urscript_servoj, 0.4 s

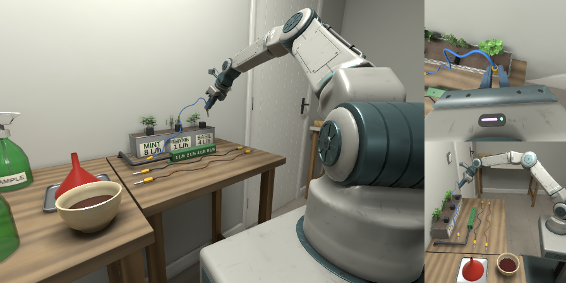R joints 37 51 43 64 -16 39 -34, 810 -131 1055, 62 21 -76, 41 -91 9, 13. Torso joints 499. Base. Camera -54 315 1117, 85 -46 -24, -48 -88 0
servoj([0.6506, 0.8814, 0.7572, 1.1086, -0.2726, 0.6839, -0.5959])
rq_move(224)
set_torso([0.499])
set_base([0.000, 0.000, 0.0000])

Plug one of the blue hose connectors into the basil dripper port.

servoj([0.6320, 0.9057, 0.7585, 1.1210, -0.2249, 0.5720, -0.5069])
rq_move(255)
set_base([0.000, 0.000, 0.0001])
